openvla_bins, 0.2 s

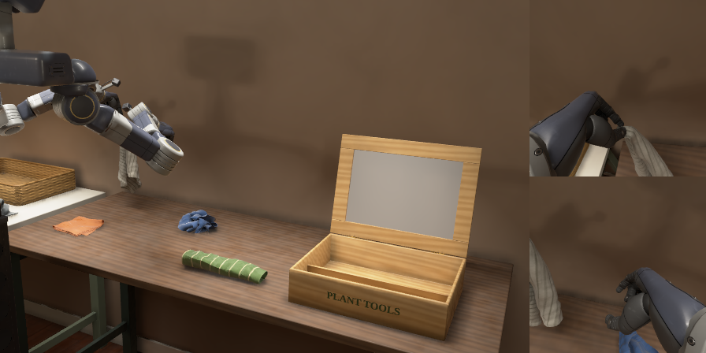R -406 -120 2107, -17 73 66, 61 -45 65, 30, tips 15 15 124, 15 78 125, 6 43 74, -10 40 66, -21 39 60. L -580 -242 2211, 31 79 53, 1 56 -83, 0, tips 15 -36 124, 17 -51 125, 6 -45 63, -10 -43 56, -22 -42 51. Base. Camera 1538, 2 -97 -25

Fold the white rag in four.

122 142 125 132 127 135 80 128 128 128 128 128 128 128 128 128 128 128 128 128 128 128 128 128 122 126 114 117 0 128 128 128 128 128 128 128 128 128 128 128 128 128 128 128 128 128 128
